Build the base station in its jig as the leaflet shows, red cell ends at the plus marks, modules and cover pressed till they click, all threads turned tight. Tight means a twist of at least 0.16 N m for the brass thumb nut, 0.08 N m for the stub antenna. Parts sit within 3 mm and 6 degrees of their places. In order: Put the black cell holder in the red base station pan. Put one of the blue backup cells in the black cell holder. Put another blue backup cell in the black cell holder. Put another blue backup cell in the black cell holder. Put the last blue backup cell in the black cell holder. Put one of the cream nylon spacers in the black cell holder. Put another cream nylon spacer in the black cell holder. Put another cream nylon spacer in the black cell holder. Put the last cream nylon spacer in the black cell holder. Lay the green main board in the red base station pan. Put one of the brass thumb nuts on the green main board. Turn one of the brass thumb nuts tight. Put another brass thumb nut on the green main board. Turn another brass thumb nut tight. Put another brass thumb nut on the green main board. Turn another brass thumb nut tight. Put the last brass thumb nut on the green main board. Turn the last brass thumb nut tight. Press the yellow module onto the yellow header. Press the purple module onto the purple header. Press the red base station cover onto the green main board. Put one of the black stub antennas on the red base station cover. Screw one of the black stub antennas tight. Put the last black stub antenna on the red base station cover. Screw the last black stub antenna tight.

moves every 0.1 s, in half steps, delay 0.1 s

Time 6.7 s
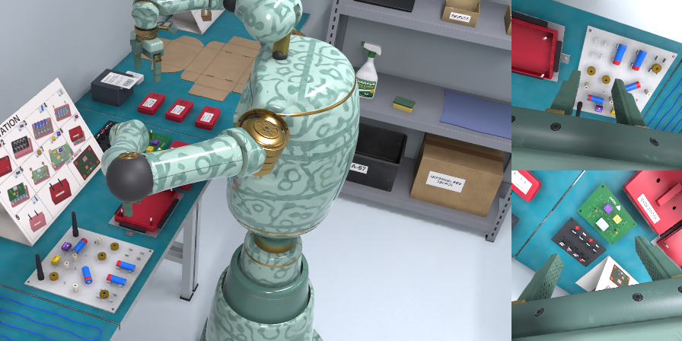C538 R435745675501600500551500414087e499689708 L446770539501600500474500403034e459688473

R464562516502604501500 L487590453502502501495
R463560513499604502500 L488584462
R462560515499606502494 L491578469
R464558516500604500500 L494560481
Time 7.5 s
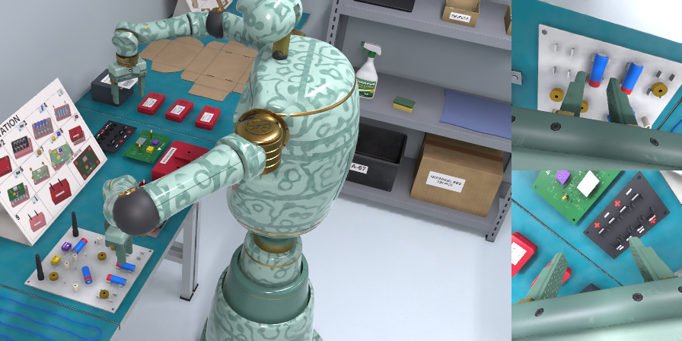C538 R419773682500600500412500453072e489708699 L443797529500600500472500404029e462702471

R465564514500596500500
R469568512501588498500
R473570510501578498500
R483558507502552501500
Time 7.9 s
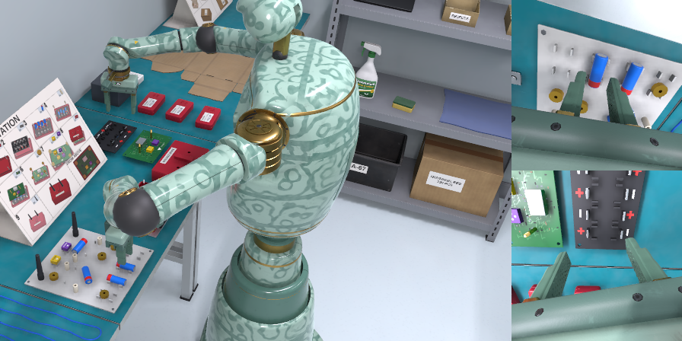C538 R412788685501600499402501518072e482718689 L443797529500600500473500404029e462702471

R492544504500526503500
R496524502500510503500
R498510499
R500502500
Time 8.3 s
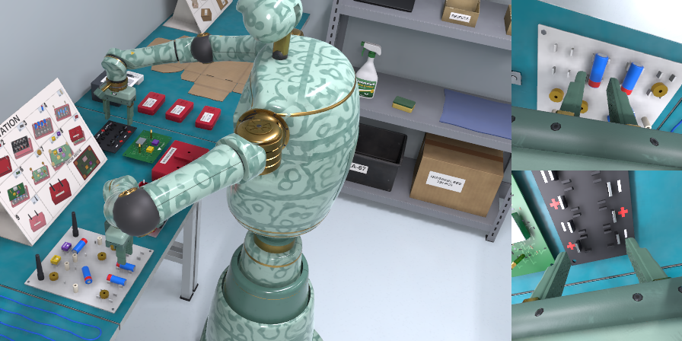C538 R411794685500600500405500530072e481721685 L443797529500600500473500404029e462702471

R500500500
hold
hold
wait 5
R500512497503498500500
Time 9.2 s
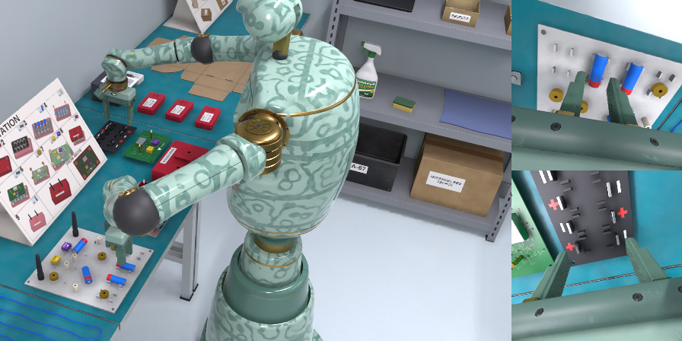C538 R411795685500600500405500530072e481721685 L443797529500600500473500404029e462702471

R498526496
R499528494
R501524498
R501514498
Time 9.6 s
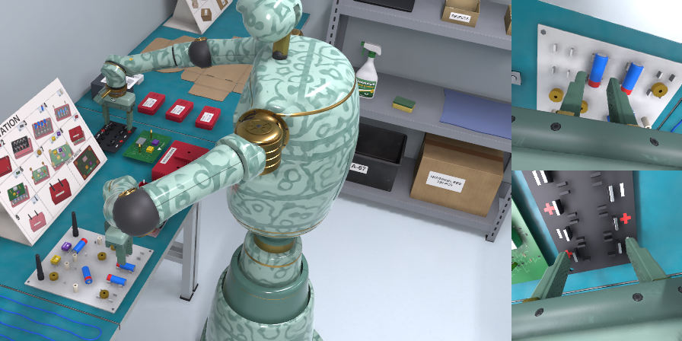C538 R411800685500600501404500529072e480724681 L443797529500600500473500404029e462702471

hold
hold
R502498501500500500477
hold
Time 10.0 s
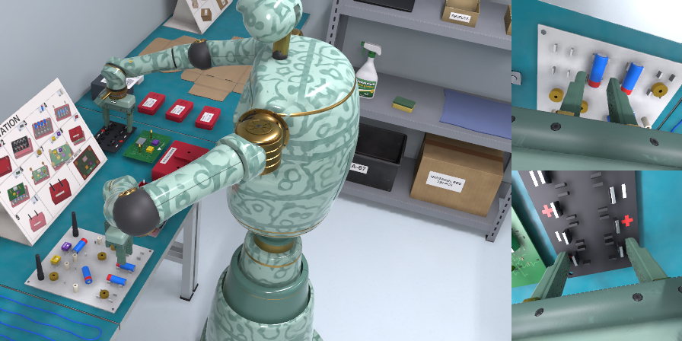C538 R411801685500600501404500529059e480724681 L443797529500600500473500404029e462702471

hold
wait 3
R500482500
R504464498
R526448492
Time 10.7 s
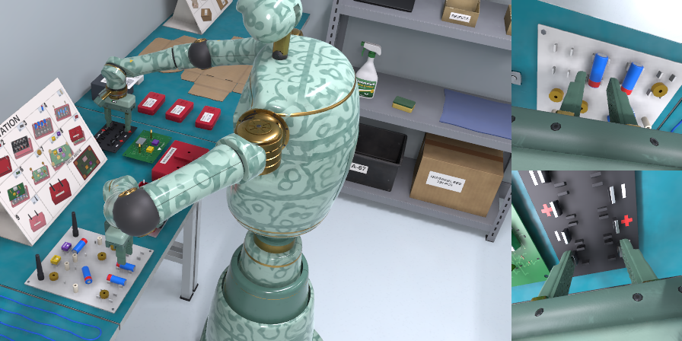C538 R411800685500600501404500529059e480724682 L443797529500600500473500404029e462702471

R556442481
R583452466
R600466454
R601480442500500497500
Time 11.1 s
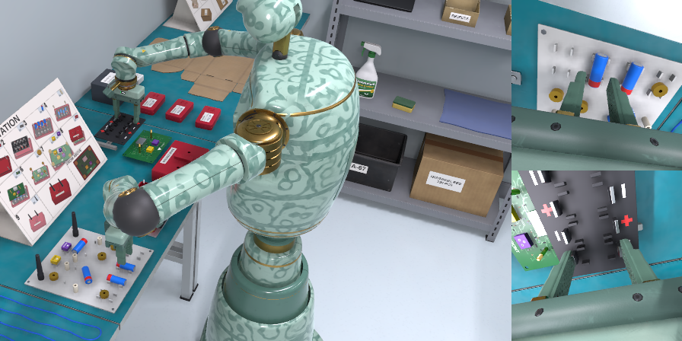C538 R422789680499600502404498529059e491719697 L443797529500600500473500404029e462702471

R596486431
R590492419
R581494408
R567494400
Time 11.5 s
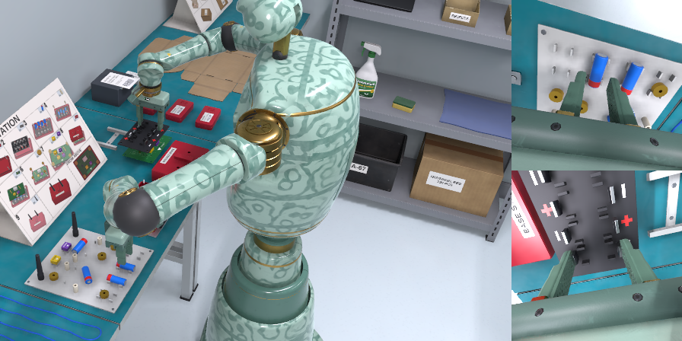C538 R442786666499600502404498529059e502719705 L443797529500600500473500404029e462702470

R554494391
R537494386
R523494383
R511494382498500499500e433518432
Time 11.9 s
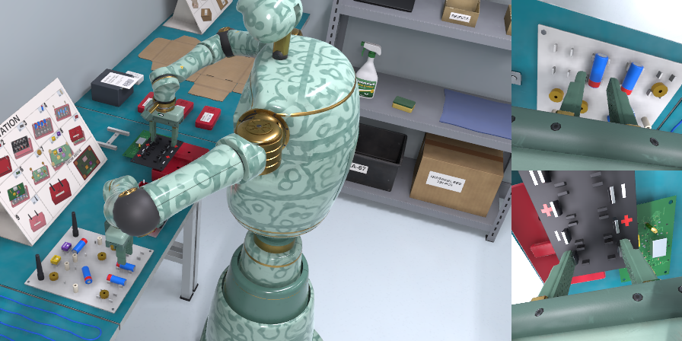C538 R455785639499600502404499529059e493724696 L443797529500600500473500404029e462702471

R503496384
R492498391498500499500
R486502396
R482508406
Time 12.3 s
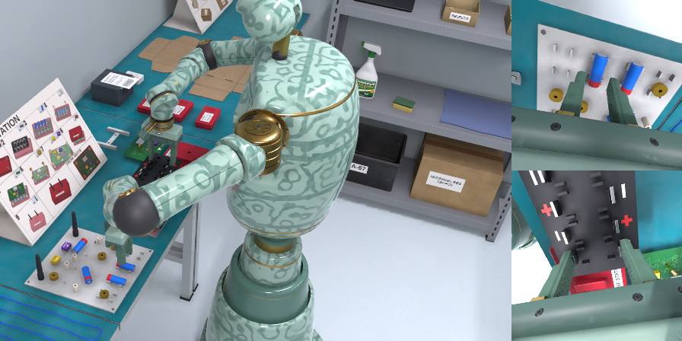C538 R454784614500600502404500529059e479728678 L443797529500600500473500404029e462702470

R483514421
R488522445
R492526470
R495518489
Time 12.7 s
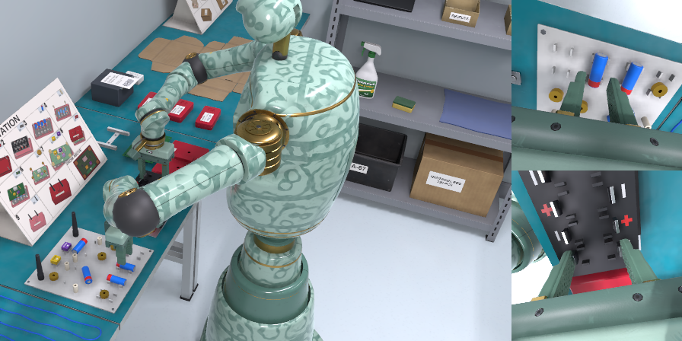C538 R451788599500600502404500529059e476731665 L443797529500600500473500404029e462702470

R500508497
hold
hold
hold
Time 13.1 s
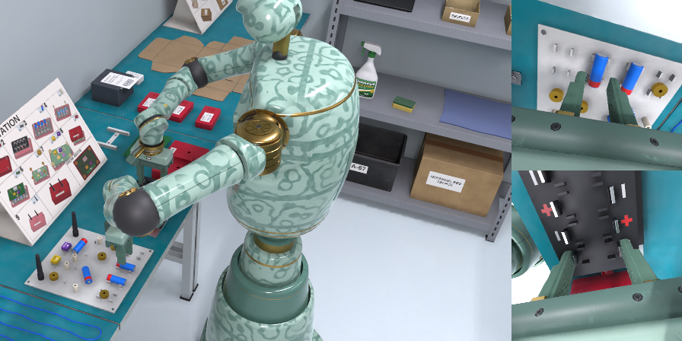C538 R451790598500600502404499529059e476732665 L443797529500600500473500404029e462702470

R503506512
R505514521499498502500
R504514515
R501510506
